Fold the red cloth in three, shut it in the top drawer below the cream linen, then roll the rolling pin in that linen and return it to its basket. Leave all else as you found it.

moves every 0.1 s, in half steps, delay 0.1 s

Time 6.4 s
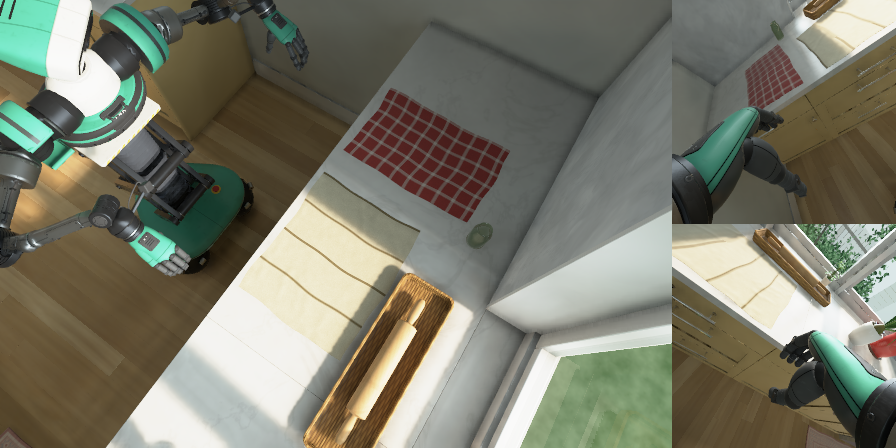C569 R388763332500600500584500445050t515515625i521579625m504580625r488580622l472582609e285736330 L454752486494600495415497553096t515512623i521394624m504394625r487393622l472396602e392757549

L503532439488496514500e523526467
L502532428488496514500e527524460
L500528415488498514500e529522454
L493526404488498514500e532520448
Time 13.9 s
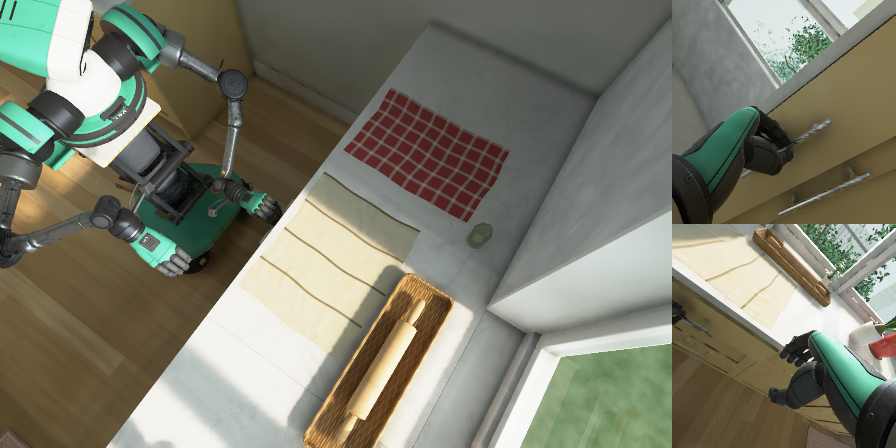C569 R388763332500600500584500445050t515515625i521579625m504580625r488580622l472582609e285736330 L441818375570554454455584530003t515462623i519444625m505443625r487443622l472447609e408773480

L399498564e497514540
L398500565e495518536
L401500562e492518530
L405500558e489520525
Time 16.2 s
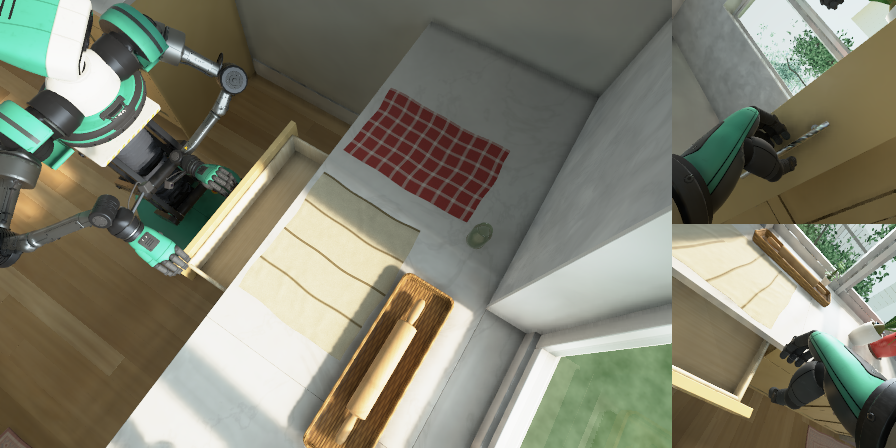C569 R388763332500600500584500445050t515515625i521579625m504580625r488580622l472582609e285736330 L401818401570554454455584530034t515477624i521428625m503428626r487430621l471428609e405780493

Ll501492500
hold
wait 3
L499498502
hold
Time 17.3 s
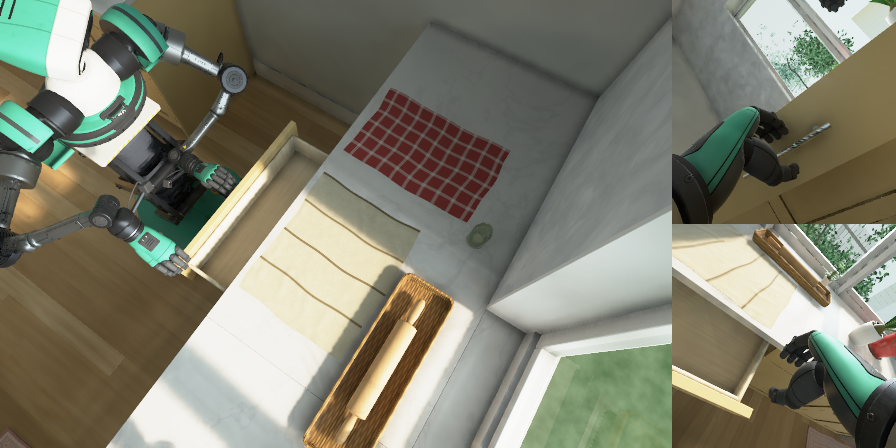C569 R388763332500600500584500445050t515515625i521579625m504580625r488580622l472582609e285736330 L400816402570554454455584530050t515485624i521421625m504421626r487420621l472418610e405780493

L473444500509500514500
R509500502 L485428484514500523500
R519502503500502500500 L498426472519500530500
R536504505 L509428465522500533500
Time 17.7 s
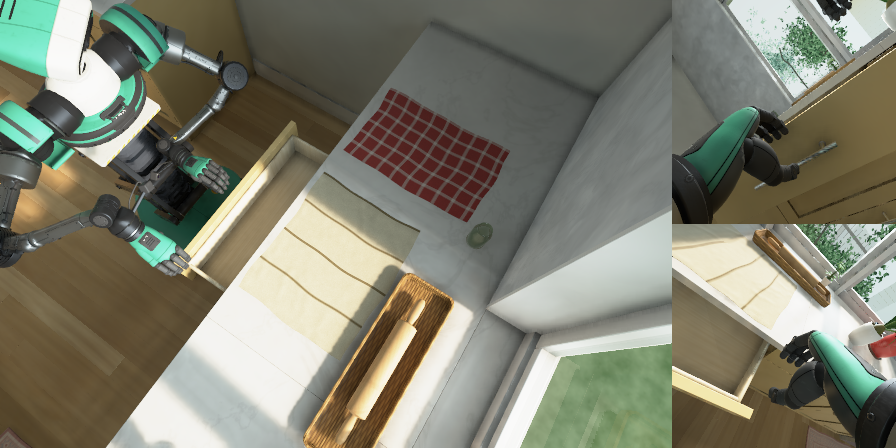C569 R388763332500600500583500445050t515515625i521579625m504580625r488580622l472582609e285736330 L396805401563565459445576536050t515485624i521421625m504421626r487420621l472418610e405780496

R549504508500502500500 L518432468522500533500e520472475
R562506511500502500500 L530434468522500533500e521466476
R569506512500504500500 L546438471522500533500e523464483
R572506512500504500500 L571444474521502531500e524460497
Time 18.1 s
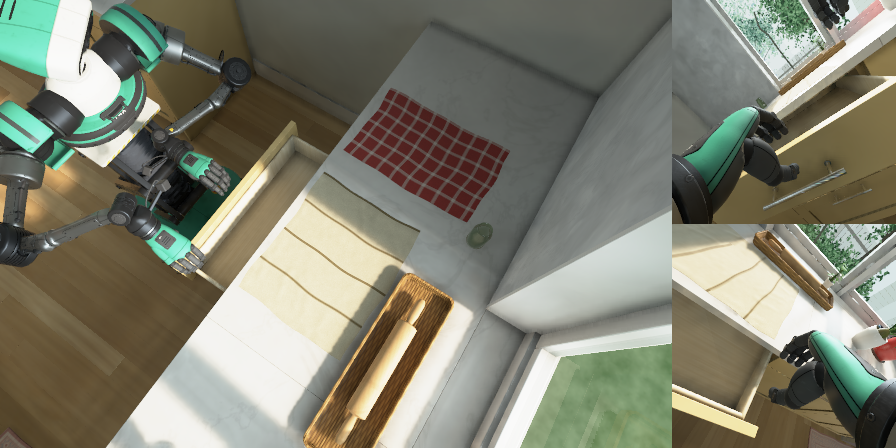C569 R399764334500600500583500444050t515515625i521579625m504580625r488580622l472582609e295737330 L399793395546584471430554546050t515485624i521421625m504421626r487420621l472418610e409774491

R572508512500504500500 L593450478519502530500e525456511
R573506513498504499500 L611456483514504523500e523454520
R573504513498504499500 L617464488511504518500e521458521
R573506513 L620470490511504515500e518464516
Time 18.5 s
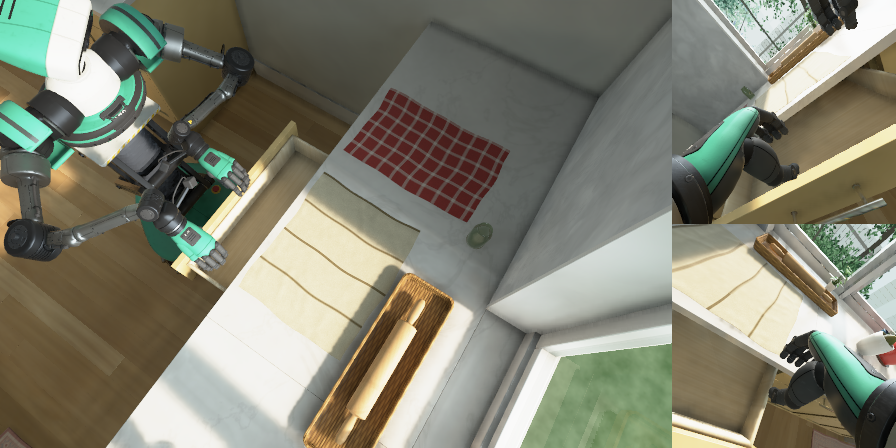C569 R413766337500600500581500441050t515515625i521579625m504580625r488580622l472582609e309737333 L418784391528594481423534554050t515485624i521421625m504421626r487420621l472418610e414766492

R573506511498504499500 L621470489511504515500e514466505
R572506512 L622470487509504514500e512464495
R570508514498504499500 L621474489509502514500
R567506511 L623474490509502514500
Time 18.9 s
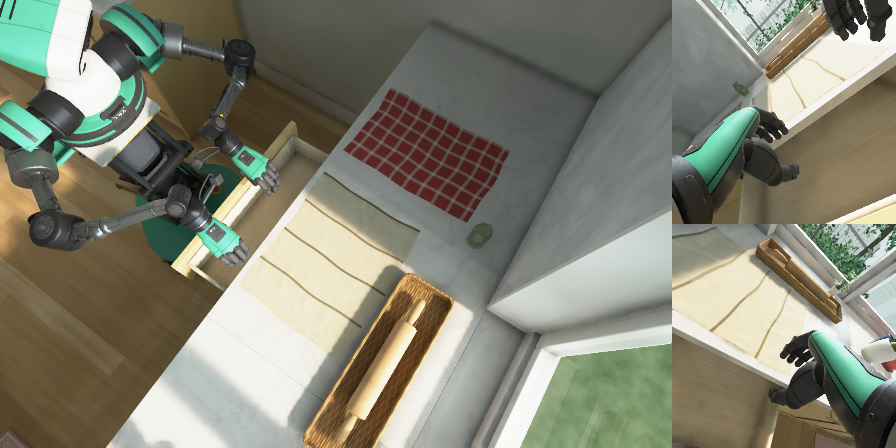C569 R428767339499600500580501440050t515515625i521579625m504580625r488580622l472582609e323736339 L441778389517598488422521558050t515485624i521421625m504421626r487420621l472418610e417759493

R563504510500502497500 L621474489511504515500
R556504509500502497500 L618474489511504512500
R549504508 L613474489509502511500
R540502506500502500500 L599478490509502508500
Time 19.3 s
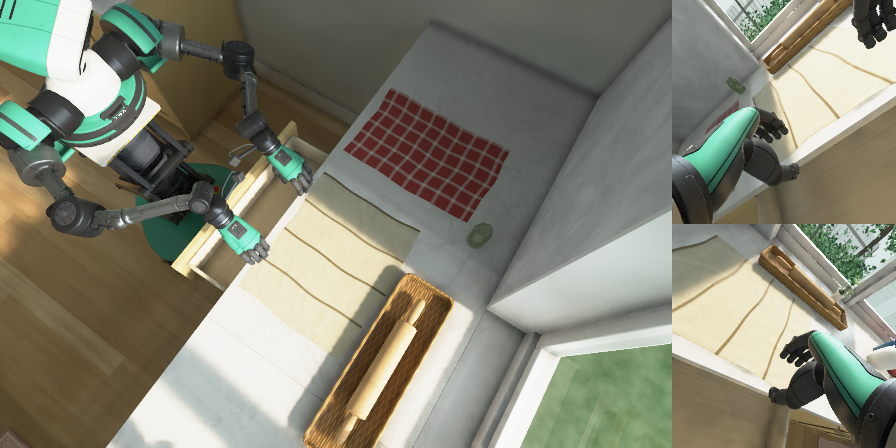C569 R440768342500600500579500438050t515515625i521579625m504580625r488580622l472582609e335735348 L464773387507600495422509562050t515485624i521421625m504421626r487420621l472418610e419751485

R533502505 L583482493509500508500
R524502505498502499500 L561488494506500505500
R517502504 L541494499505500504500
R509498502 L523498501
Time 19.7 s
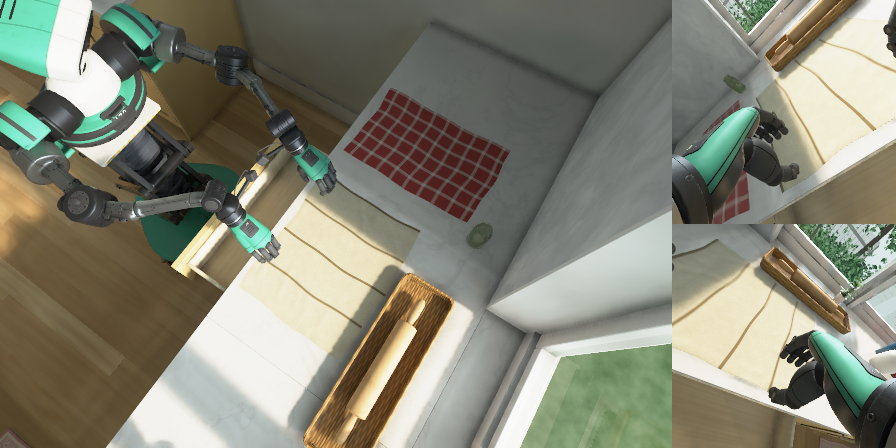C569 R447769343500600500578500438050t515515625i521579625m504580625r488580622l472582609e342734355 L479769385500600499422500563050t515485624i521421625m504421626r487420621l472418610e417743472

hold
hold
hold
hold
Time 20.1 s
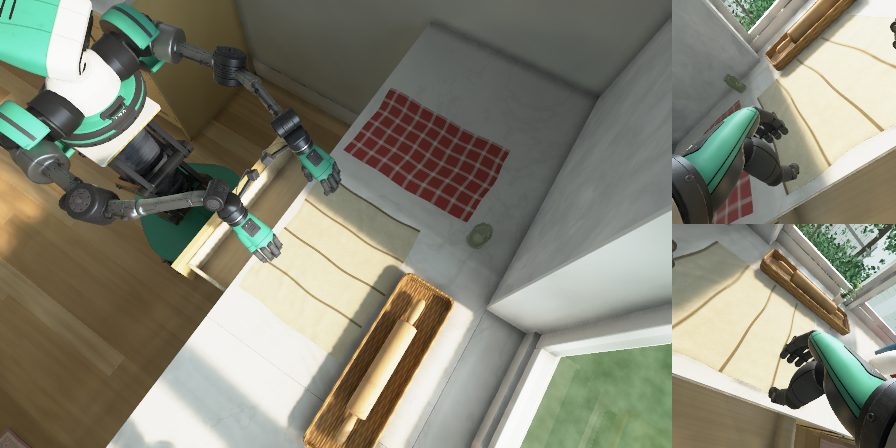C569 R447769343500600500578500437050t515515625i521579625m504580625r488580622l472582609e343734356 L481769385500600500422500563050t515485624i521421625m504421626r487420621l472418610e416741470

B502503500
R500500500 B505507501
B510512502
B514517503
B518523503
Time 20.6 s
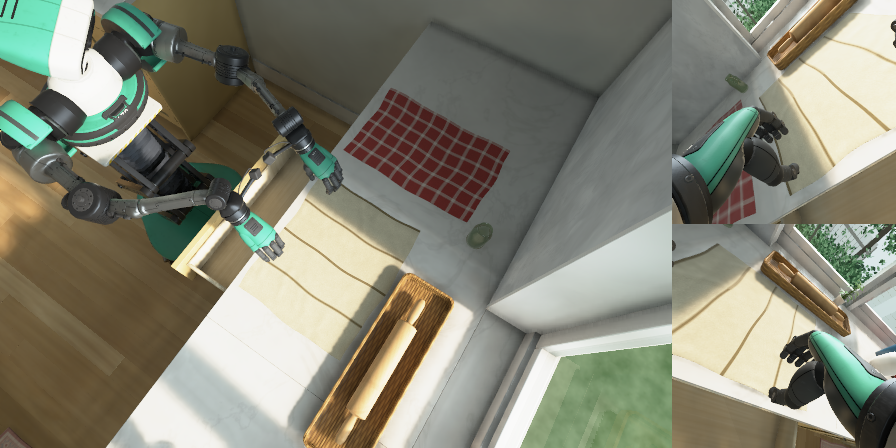C569 R450769344500600500578500438050t515515625i521579625m504580625r488580622l472582609e346734357 L483769387500600500422500563050t515485624i521421625m504421626r487420621l472418610e419741471

B521527504
B525531504
B528535505
B531539505
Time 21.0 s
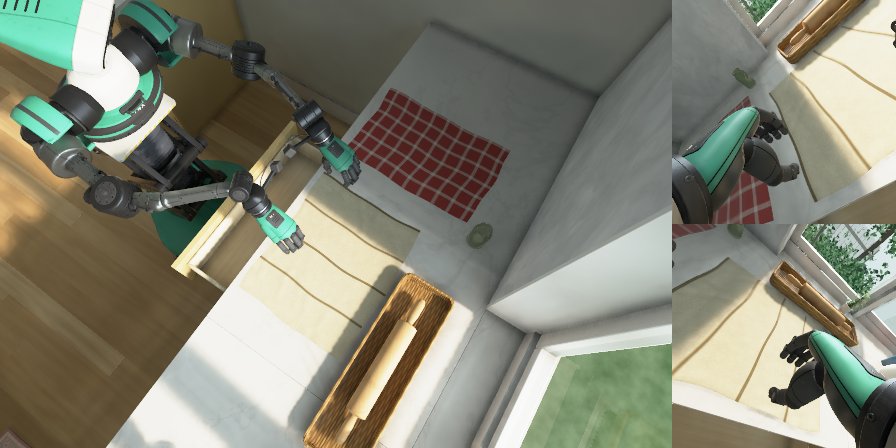C569 R464769350500600500579500438050t515515625i521579625m504580625r488580622l472582609e360734361 L497769393500600500421500562050t515485624i521421625m504421626r487420621l472418610e432741476

B533542506
B535545506
B537547507
B538548507
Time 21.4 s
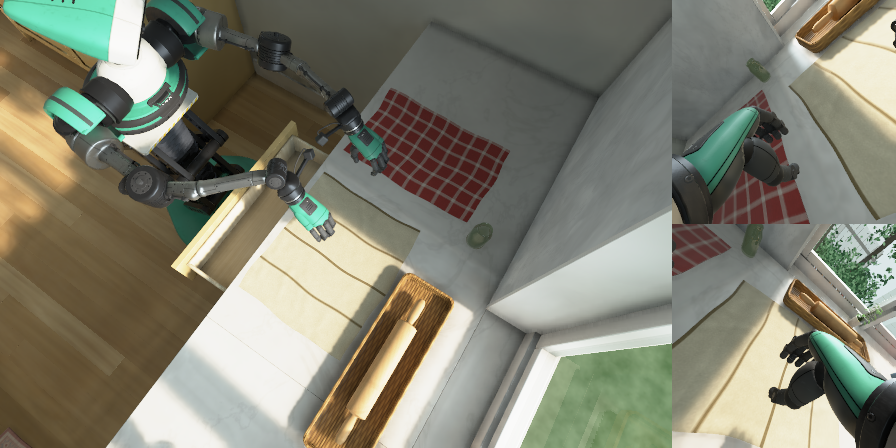C569 R486769359500600500580500440050t515515625i521579625m504580625r488580622l472582609e381734369 L518769402500600500421500561050t515485624i521421625m504421626r487420621l472418610e451741485

B538549507
B538549507
B538549507
B538548507
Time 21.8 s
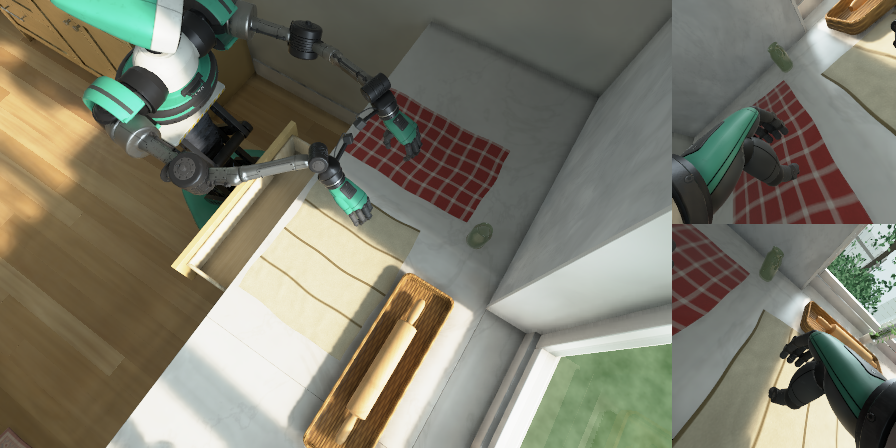C569 R511769370500600500581500441050t515515625i521579625m504580625r488580622l472582609e406734378 L543769414500600500419500559050t515485624i521421625m504421626r487420621l472418610e474741496

B536546507
B535543506
B532541506
B530538505
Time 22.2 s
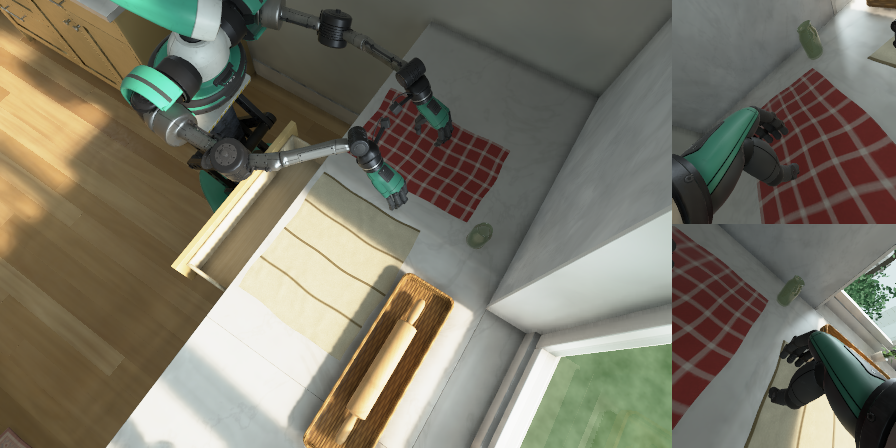C569 R536769382500600500582500443050t515515625i521579625m504580625r488580622l472582609e430734388 L566770426499600500418500558050t515485624i521421625m504421626r487420621l472418610e496741506

B527534505
B524530504
B520526504
B516521503
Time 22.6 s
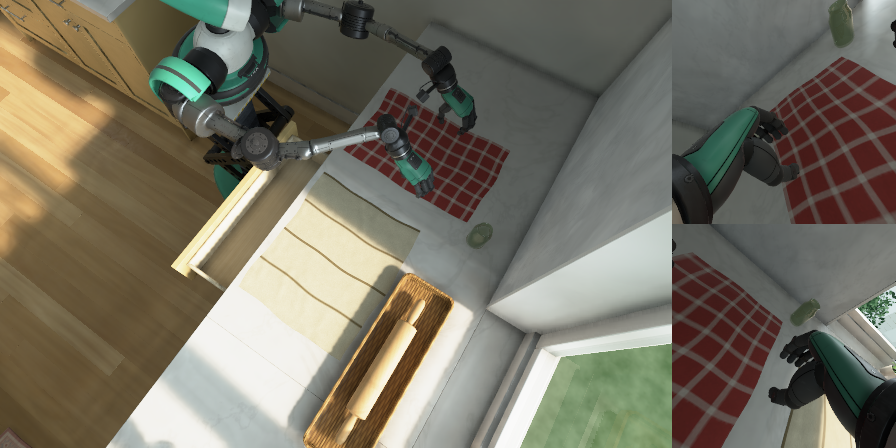C569 R554769391500600500583500444050t515515625i521579625m504580625r488580622l472582609e448734395 L584769436500600500417500556050t515485624i521421625m504421626r487420621l472418610e512741514

L496496499 B512515502
B508510501
B504505501
hold
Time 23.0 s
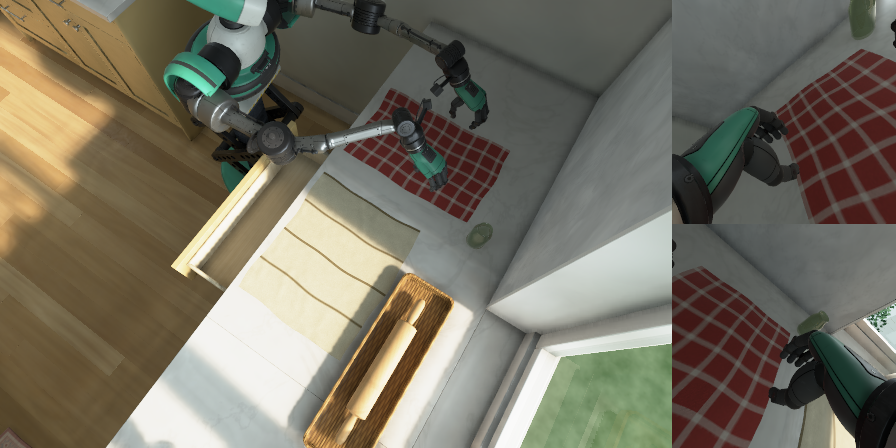C569 R562769395500600500583500444050t515515625i521579625m504580625r488580622l472582609e457734399 L592770440499600500417500556050t515485624i521421625m504421626r487420621l472418610e520741518

hold
R504510495 L505510497
R515526489 L518524495
R524544484 L532542491
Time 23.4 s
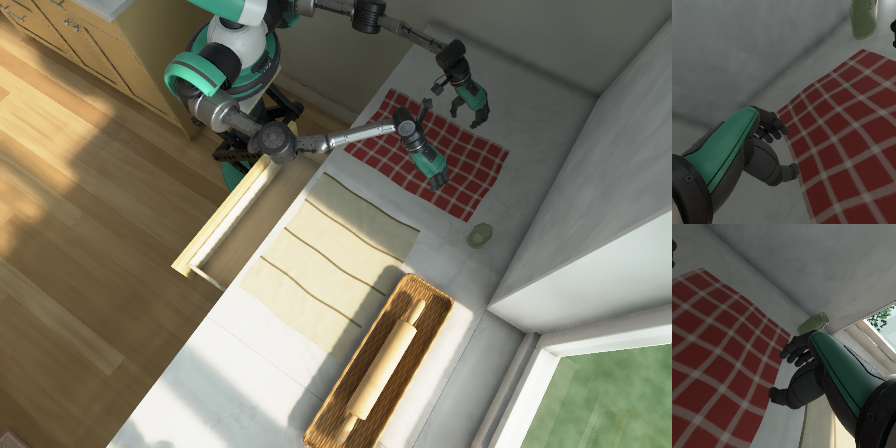C569 R563769395500600500583500444050t515515625i521579625m504580625r488580622l472582609e458734399 L592770440500600500417500556050t515485624i521421625m504421626r487420621l472418610e520741518

R528550480 L537548488
R523552483 L530552489
R513550488 L519548493500500497500
R507544495 L511544496
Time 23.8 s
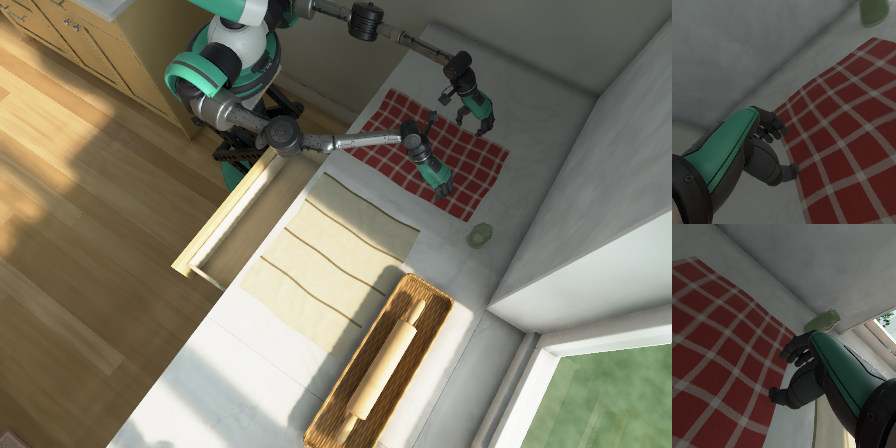C569 R568779391499600500583500445050t515515625i521579625m504580625r488580622l472582609e462736406 L599779438499600500417499556050t515485624i521421625m504421626r487420621l472418610e517740509

R504538498 L504538498
R501530498 L502530501
R500522500 L500522500
R500510500 L500512500
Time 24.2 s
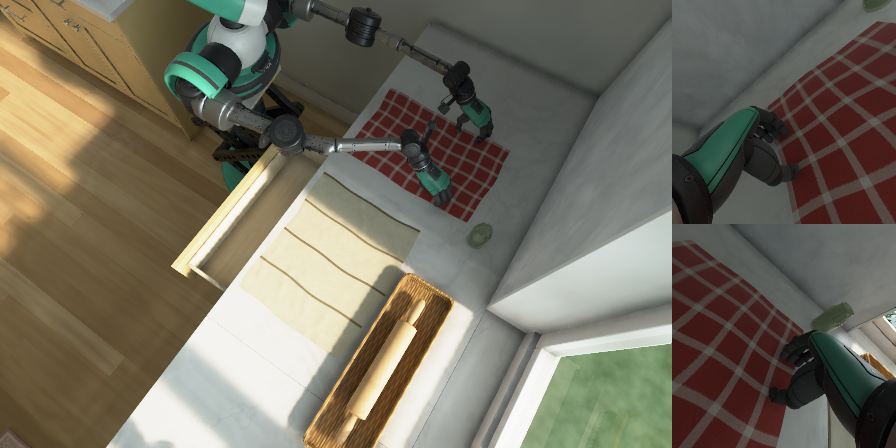C569 R569787390500600500583500445050t515515625i521579625m504580625r488580622l472582609e463740408 L600787438500600500417500556050t515485624i521421625m504421626r487420621l472418610e516742507

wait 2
Rt500499500
hold
Rm500500501
Lm499500500
hold
L503502500
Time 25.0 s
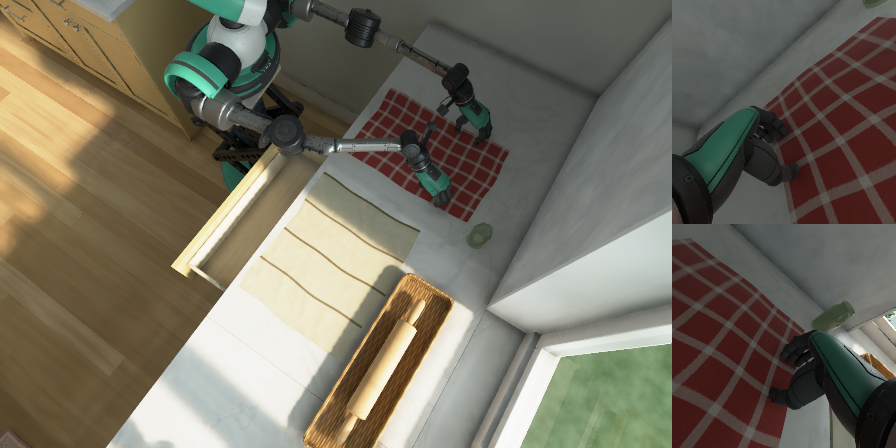C569 R569788390500600499583499445050t515514624i521579625m504579625r488580622l472582609e463740408 L600789438500600500417500556050t515485624i521421625m504421625r487420621l472418610e516742506

hold
Lt500501501m500499500
hold
hold
R496506502t500505500i500495500m500495500r500495500l500494500 L499504502t500495500i500505500m500505500r500505500l500503500
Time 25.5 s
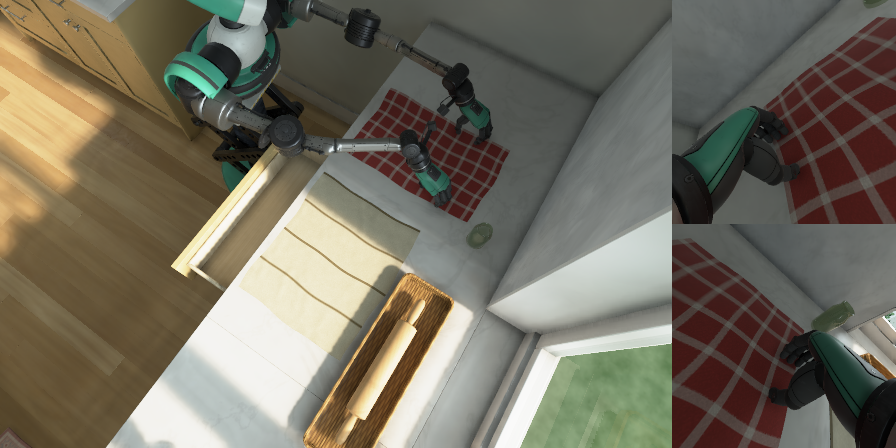C569 R569788390501600499583499445050t515514624i521579625m504579625r488580622l472582609e463740408 L600788438500600500417500556050t515486625i521421625m504420625r487420621l472418610e516742506

R495504503 L496504502
R493504505i500495500m500495500r500495500l500494500 L495504503i500505500m500505500r500505500l500503500
R493504505t500504500i500495500m500495500r500495500l500494500 L495506503t500495500i500505500m500505500r500505500l500503500
R493504505t500504500i500495500m500495500r500495500l500494500 L495506503t500495500i500505500m500505500r500505500l500503500
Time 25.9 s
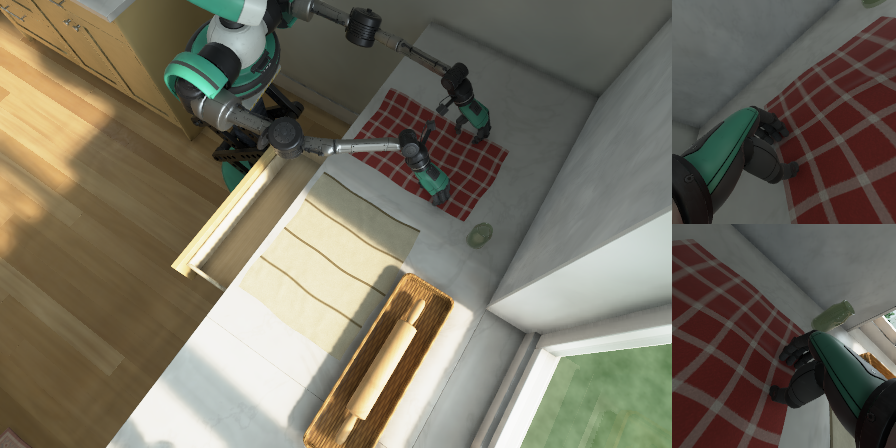C569 R568788391500600499583499445042t515518624i521575625m504575625r488575622l472576609e462740406 L599788438500600500417500556042t515482625i521426625m504425625r487425621l472421610e516744508

R493504505t500504500i500495500m500495500r500495500l500495500 L495506506t500495500i500505500m500505500r500505500l500503500
R493504505t500504500i500495500m500495500r500495500l500495500 L495506506t501495500i500505500m500505500r500505500l500504500
R493504505t500504500i500495500m500495500r500495500l500495500 L496506505t500495500i500505500m500505500r500505500
R493504505t500503500i500495500m500495500r500495500l500495500 L495506503t500495500i500505500m500505500r500505500l500504500
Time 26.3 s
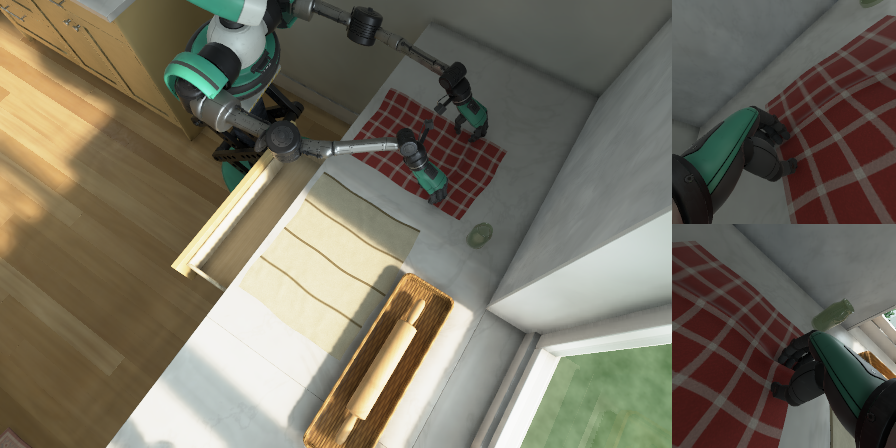C569 R567788392500600499583499445031t515523624i521570625m504569625r488570622l472570609e460741404 L598788439500600500417500556031t515477625i521431625m504431625r487430621l472424610e518746512

R493504505t500503500i500495500m500496500r500495500l500495500 L495506503t500495500i500505500m500505500r500505500l500504500
R495504503t500503500i500495500m500496500r500495500l500495500 L493506505t500495500i500505500m500505500r500505500l500504500
R493504505t500504500i500495500m500496500r500495500l501495500 L495506506t501495500i500505500m500505500r500505500l500505500
R492504503t500504500i500495500m500496500r500495500l501495500 L495506506t501495500i500505500m500505500r500505500l500506500
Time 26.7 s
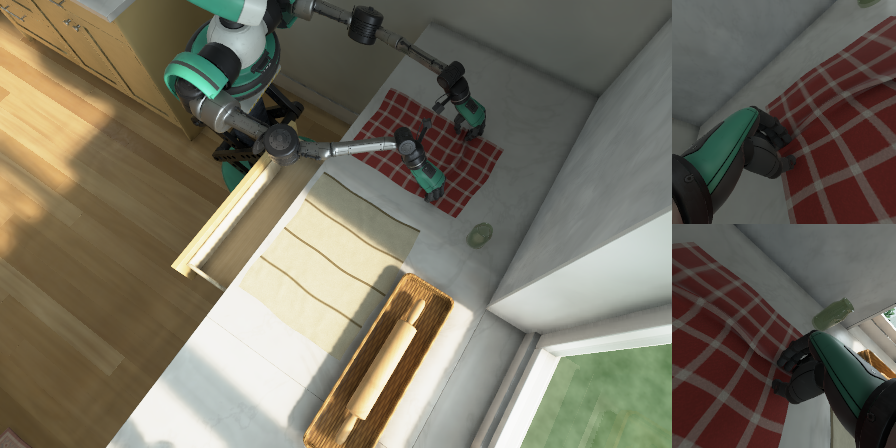C569 R566788393501600499583499445020t515528624i521563625m504563625r488562622l472562609e459741402 L597788440500600500417500556018t514471625i521438625m504438625r487438621l472430610e518747515

R492504503t500504500i500495500m500495500r500494500l500495500 L495506503t500495500i500505500m500505500r500505500l500506500
R495504503t500504500i500495500m500495500r500494500l500495500 L495506503t500495500i500506500m500505500r500505500l500506500
R493504505t500504500i500494500m500495500r500494500l500495500 L495506503t500495500i500506500m500505500r500505500l500506500
R493504505t500504500i500494500m500495500r500494500l500495500 L495506506t500495500i500506500m500505500r500505500l501506500
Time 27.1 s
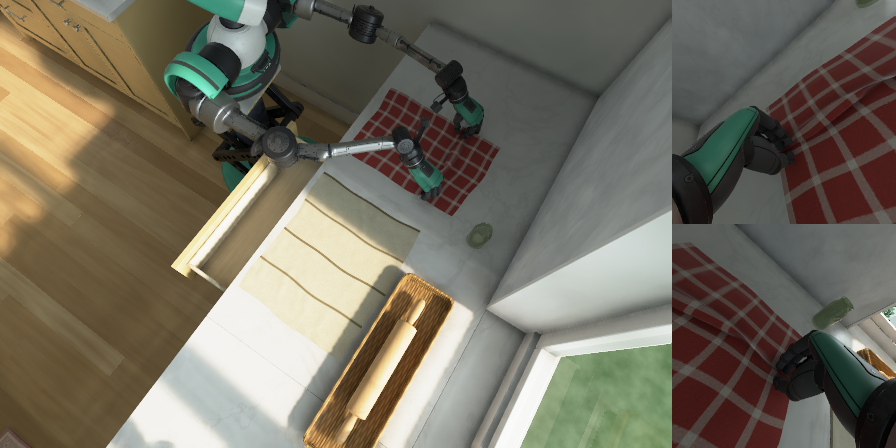C569 R564788394501600499583499445009t515533624i521557626m504557625r488555622l472556609e458742400 L596788440501600500417501556006t515465625i521444626m504444625r487444622l472437610e519749517

R493504505t500504500i500494499m500495500r500494500l500495500 L495506506t500494500i500507499m500506500r500505500l501506500
Rt500504500i500494499m500495500 L496506505t500493500i499507498m500506500r500505500l500506499
R496502502t500505500i500495499m500495500 L497504503i499505498m500502499r500504500l500507499
R496488502t500506500m500495500 L497492503t501489497i499506498m501504498l500506500
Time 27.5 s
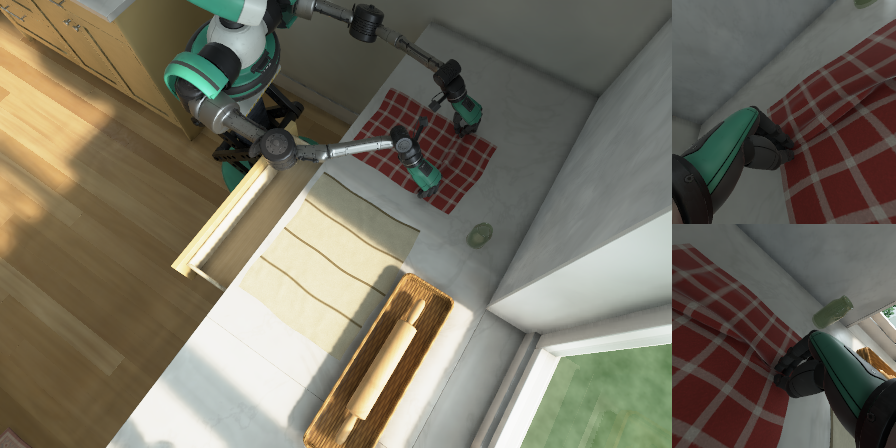C569 R563788394501600499583499445000t515536625i521552626m504551626r488548622l472550609e457742399 L595788441501600500417501556000t515463626i522449626m503449627r487450622l472445609e519750519

R493472505t500506499m500498499 L495476506t502483494i499507497m501506497
R486456509t501513496i499492497m500496497 L486458509t502481493i499507497m501507497
R478452513t501519494i499489496m500494497 L478450513e509486529
R478458513t501519493i499488495 L477458514
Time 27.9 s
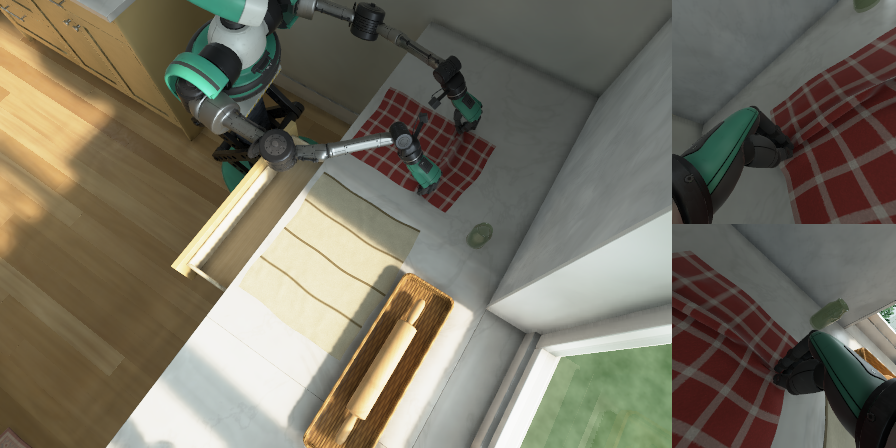C569 R562783395500600500583500445000t515537625i521551626m504550626r488548622l472549609e456740397 L593784442500600500417500556000t513459625i521452625m504450626r487453622l472451610e520749521

R482470511 L484470512
R492486506m501495497 L492486506
Rm501495498
hold
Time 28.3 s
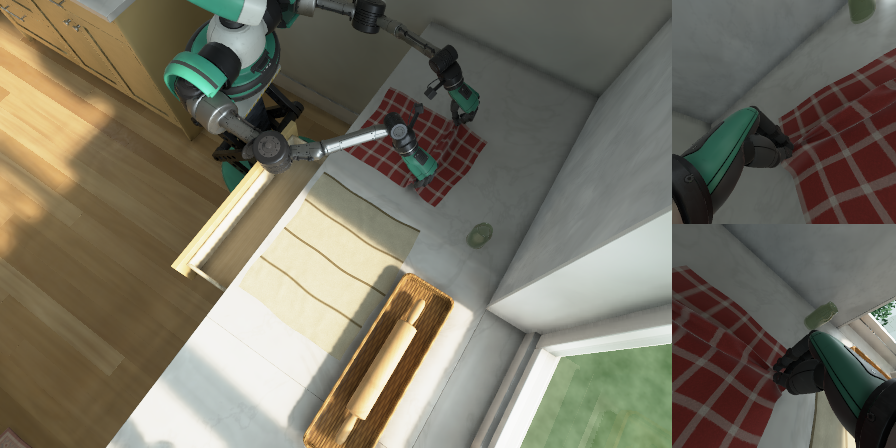C569 R558777397500600499583499445000t517538625i524551626m503547625r488548622l472549609e454738394 L590778445501600500417501556000t513458625i520452625m504450626r487453622l472451609e521748526

hold
hold
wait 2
L498498499
hold
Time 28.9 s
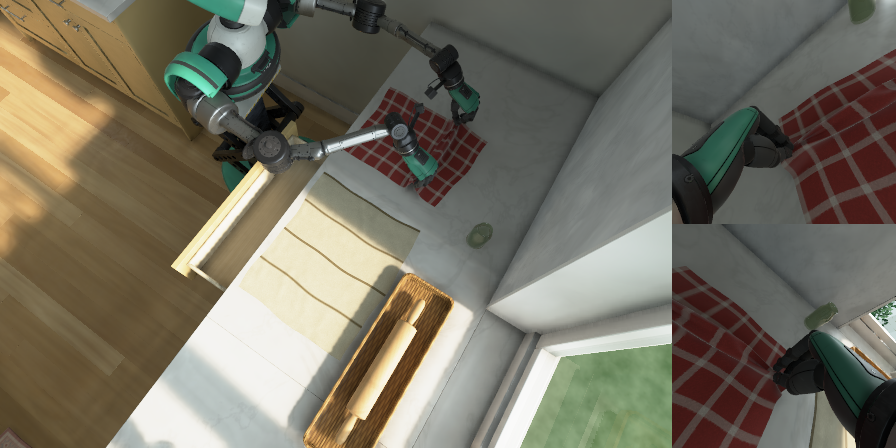C569 R559777397500600500583500445000t517538625i524551626m504547626r488548622l472549609e454737394 L590778444500600500417500556000t513458625i520452625m504450626r487453622l472451609e521747526

hold
hold
R485488511 L486486509
R472476520 L472472520
R455462530 L454458531
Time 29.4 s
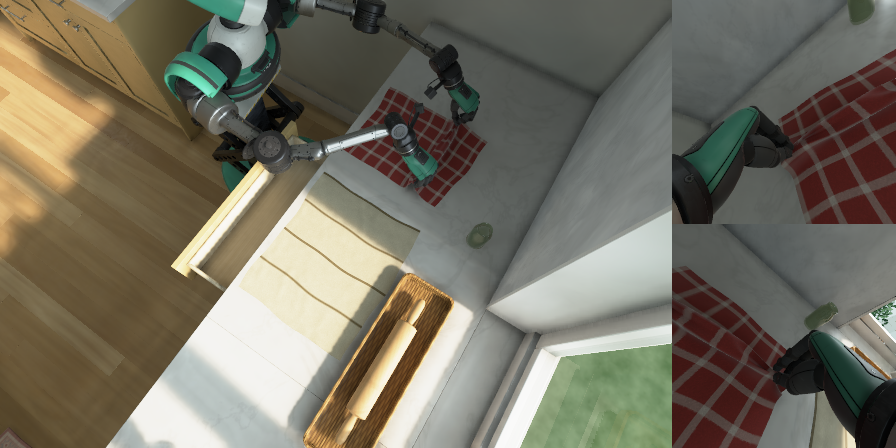C569 R558776398500600500583500445000t517538625i524551626m504547626r488548622l472549609e453737394 L589777445500600500417500556000t513458625i520452625m504450626r487453622l472451609e521747527

R446456538e472496471 L443454538
R438458544 L436458543
R434468546 L434466546500500503500
R432476547 L430478547
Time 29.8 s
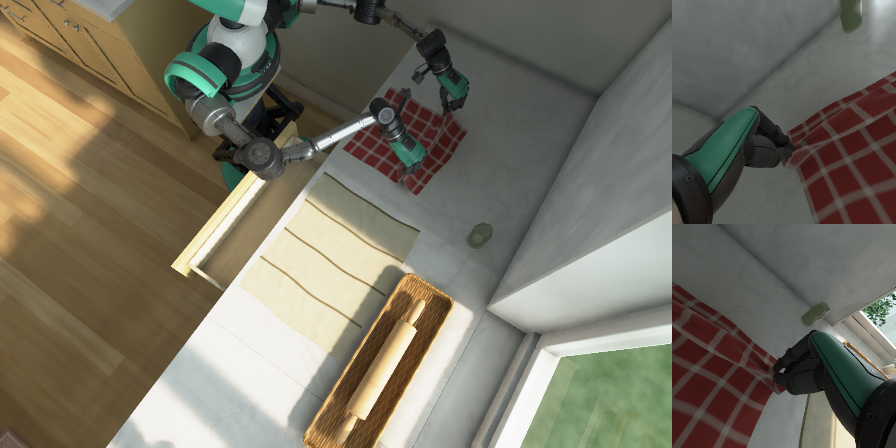C569 R548769405501600499583499444000t517538625i524551626m504547626r488548622l472549609e448736387 L579768452501600500417501556000t513458625i520452625m504450626r487453622l472451609e522749538

R432486547 L428488549e493504566
R436496545 L431496546
R442502539 L439502542
R454504531 L451504532
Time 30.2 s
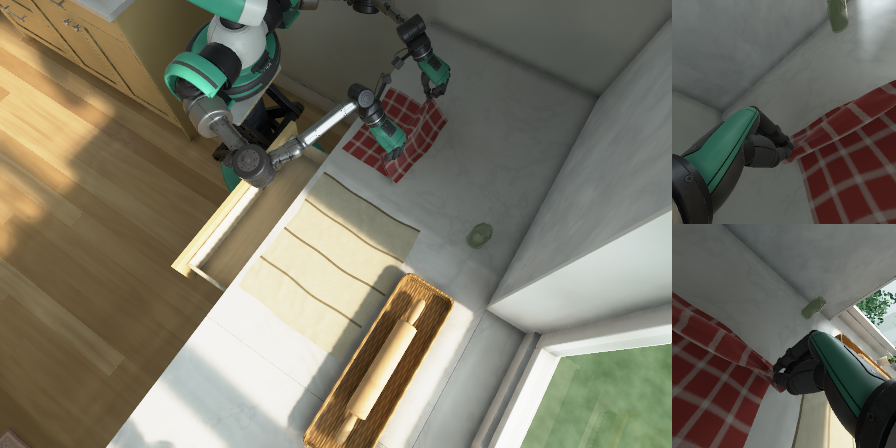C569 R535765414501600499583499444000t517538625i524551626m504547626r488548622l472549609e442736383 L565765461501600499417501555000t513458625i520452625m504449626r487453622l472451609e521750551

R467504522 L465504522
R482502511 L482502511
R493502505 L493502505
Lt503498499i500499500m500500499r500496500l500496500
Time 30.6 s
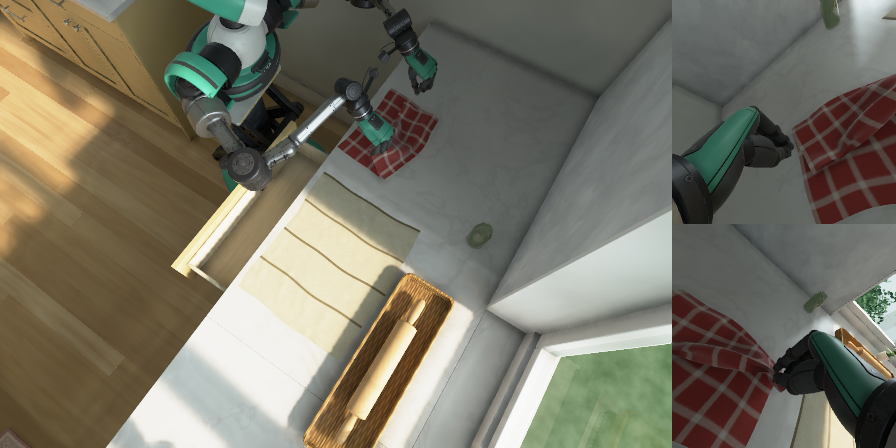C569 R527766418501600500583499444000t517538625i524551626m504547626r488548622l472549609e439736381 L558766466501600499417501555000t512457624i520452625m504450626r487453622l472451609e519751557

hold
Lt503495499i500501500m500501499
Lt503488496i500506498m500503498
Lt502495499i500503499m500501499
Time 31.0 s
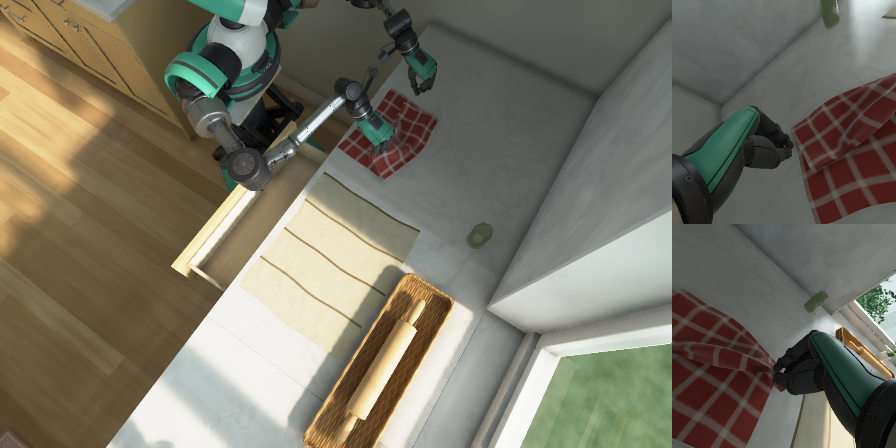C569 R527766419500600500583500445000t517538625i524551626m504547626r488548622l472549609e439736381 L558766466500600500417500556000t513458624i521449625m504449626r487449622l472448609e519751557

Lt502498499i500502499
Li500501499
hold
Lt502496498i500502499
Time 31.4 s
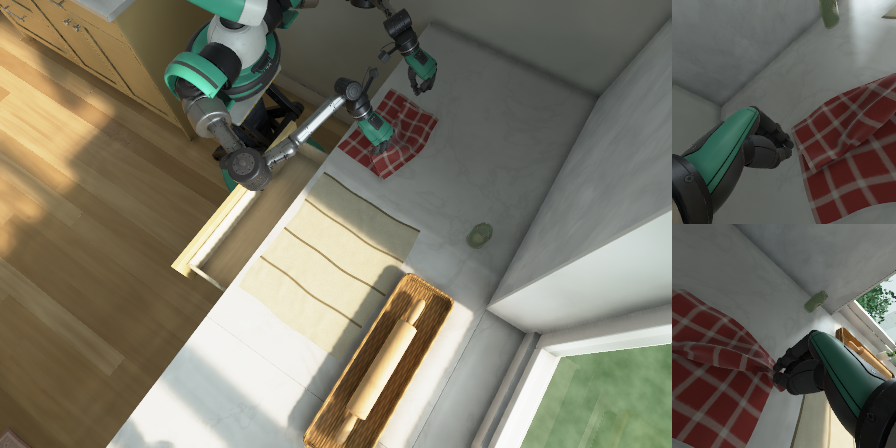C569 R527766419500600500583500445000t517538625i524551626m504547626r488548622l472549609e439736381 L558766466500600500417500556000t513457624i521449625m504449625r487449622l472447609e519751557

Lt502496499
L500508497t502499499i500499500m500499500r500498500l499498500
L501522493t501511501i501488502m500488501r500487501l499492501
L502542489t501525501i501481502m499477501r500477501l500481501
L503558484t501527500i500476500m500475500r500476500l500476500
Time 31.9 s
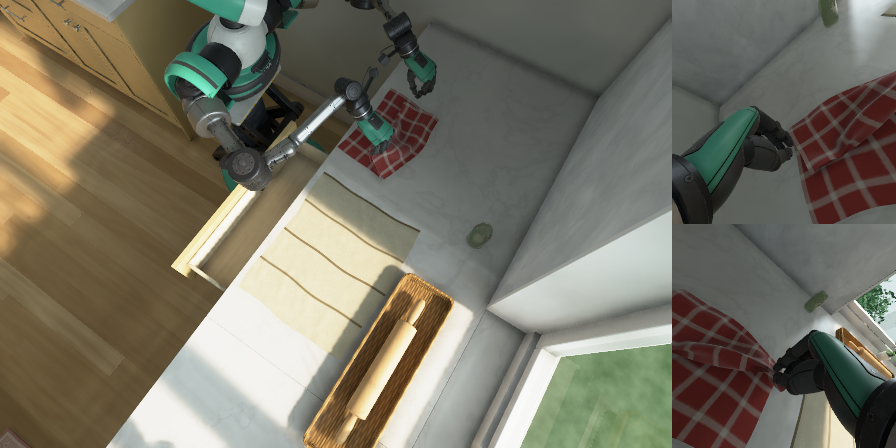C569 R527766419500600500583500445000t517538625i524551626m504547626r488548622l472549609e439736381 L558769465500600500417500556005t514463624i522442626m504442626r487441622l471442610e519752557

L503564484i499482498r501484499l501485500
L502562489l501490499
L502554494t500503500l501495499
L500546497
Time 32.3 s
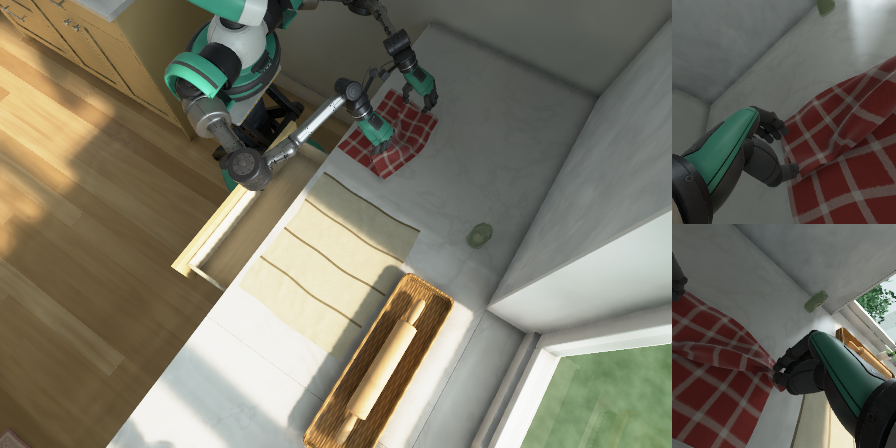C569 R527766418500600500583500445000t517538625i524551626m504547626r488548622l472549609e439736381 L559779462500600500417500556048t515485624i522421625m504421626r488421622l472422610e518756556

L500536500
L499528502e498504506
L500518500e499500504
hold
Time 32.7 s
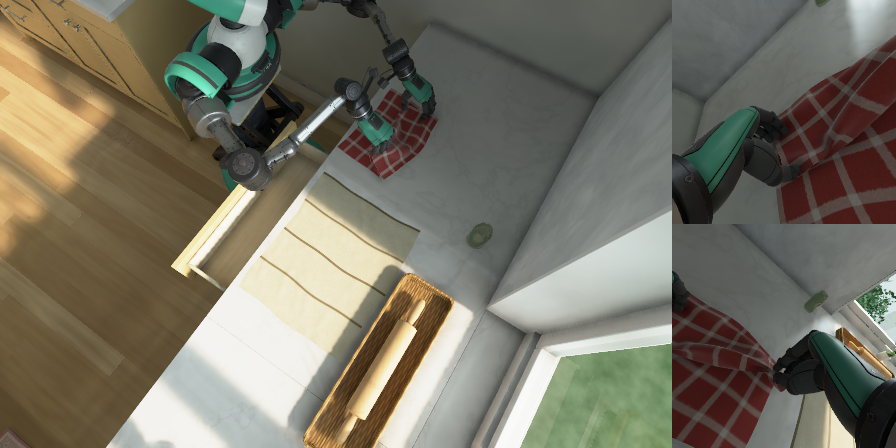C569 R527766419500600500583500445000t517538625i524551626m504547626r488548622l472549609e439736381 L559788462500600500417500556051t515486624i521420625m504421626r488420622l473418609e517759557

Lt500499500
hold
Lm501500500
L499508502t501496501i500502501m501503500r500503500l500502500
L496506502t501495500i500505500m500505500r500505500l500504500
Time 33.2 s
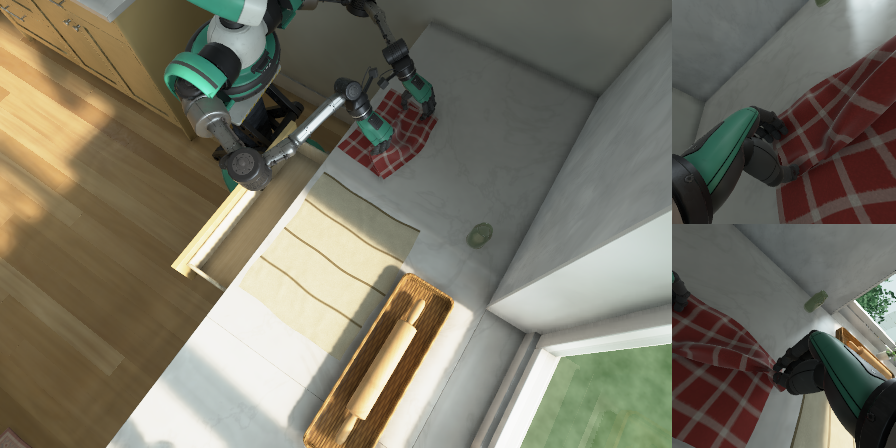C569 R527766419500600500583500445000t517538625i524551626m504547626r488548622l472549609e439736381 L559788462500600500417500555051t514486624i521420625m504421625r488420622l473418609e517759557

L495506503r500505500l500504500
L493506505t501495500i500505500m500505500r500505500l500504500
L495506506i500504500m500505500r500505500l500504500
L493506505t501496500i500504500m500505500r500505500l500504500
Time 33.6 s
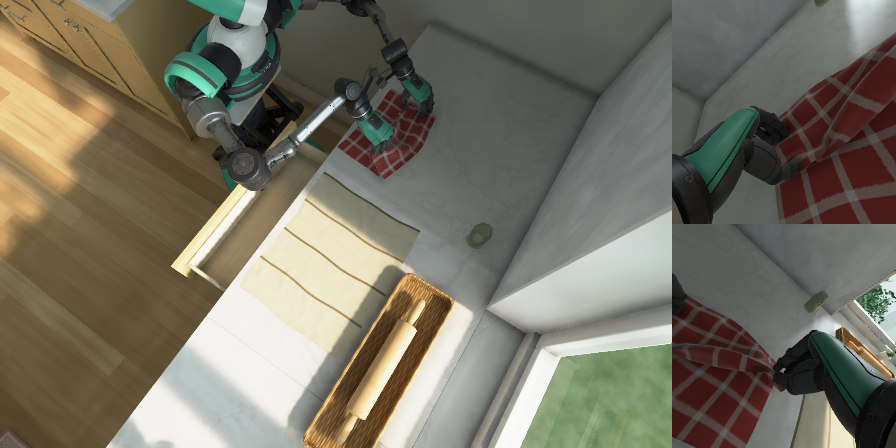C569 R527766419500600500583500445000t517538625i524551626m504547626r488548622l472549609e439736381 L558788463500600500417500556040t515482624i521426625m504427625r488427622l473424609e516759558

L493506505t500496500i500505500m500505500r500505500l500504500
L493506505t500496500i500505500m500505500r500505500l500504500
L493506505t501497500i500505500m500505500r500505500l500505500
L493506505t501497500i500505500m500505500r500505500l500505500
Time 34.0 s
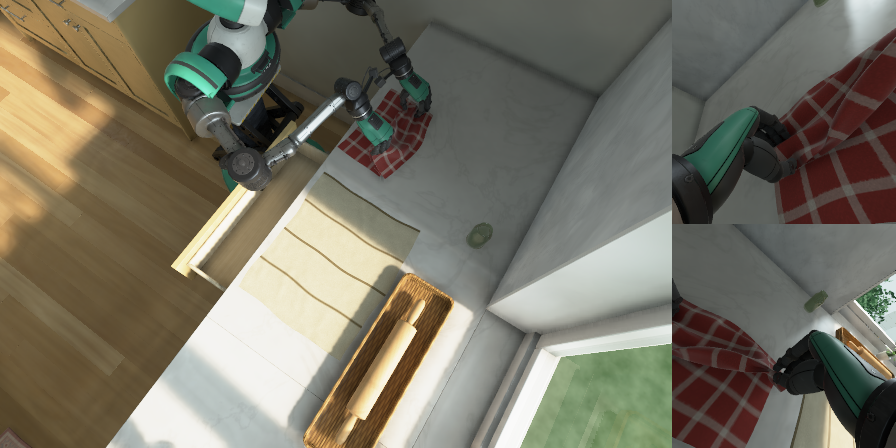C569 R527766419500600500583500445000t517538625i524551626m504547626r488548622l472549609e439736381 L557788463500600500417501556031t514477624i521431625m504432625r488432622l473428609e516759559

L492506506t501497500i500505500m500505500r500505500l500505500
L492506506t500497501i500505500m500505500r500505500l500505500
L492506506t500498501i500505500m500505500r500505500l500505500
L493506505t500498501i500505500m500505500r500505500l500505500
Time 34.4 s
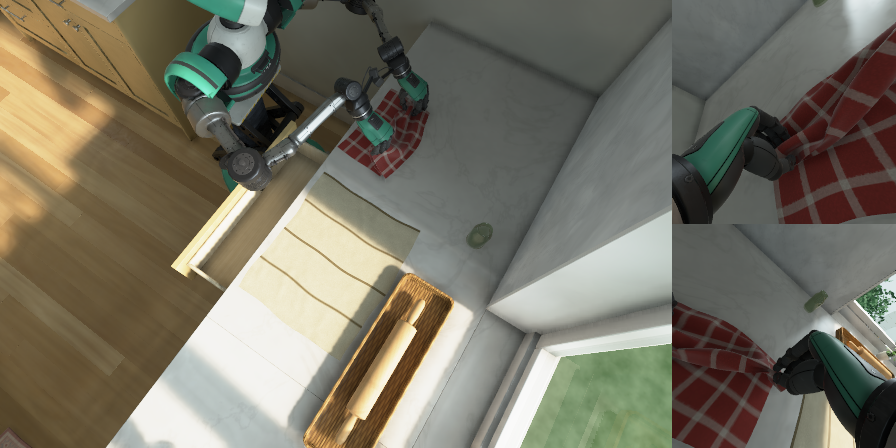C569 R527766419500600500583500445000t517538625i524551626m504547626r488548622l472549609e439736381 L555788464501600499417501556018t515471624i521438625m504439625r488440622l472435609e516759560

L493506505t500497500i500505500m500505500r500505500l500505500
L493506505t500497500i500506500m500505500r500505500l500506500
L492506506t500497501i500506500m500505500r500505500l500506500
L492506506t500497501i500507500m500505500r500505500l500506500
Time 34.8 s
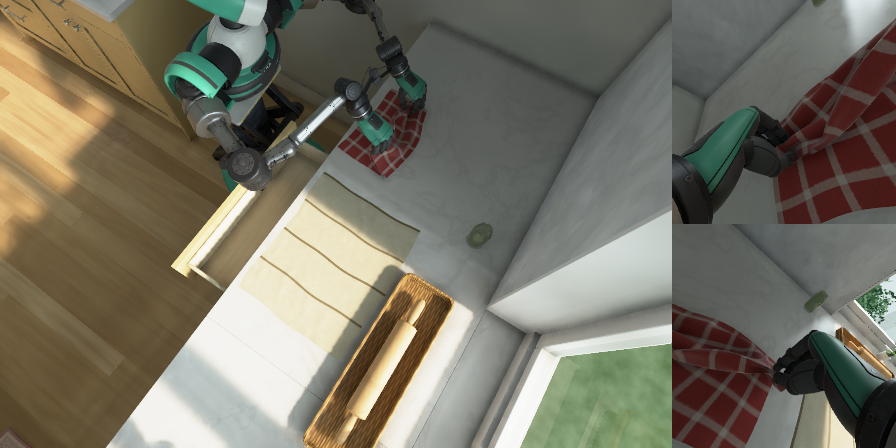C569 R527766419500600500583500445000t517538625i524551626m504547626r488548622l472549609e439736381 L554788465501600499417501555007t515467624i521444626m504444625r488446622l472442609e515759561

L493506508t500496500i499507499m500506500r500505500l500506500
Lt500494500i499508498m500506500r500505500l500506500
L497508503t500496500m500507499
Lt501490498i500507498m500504498
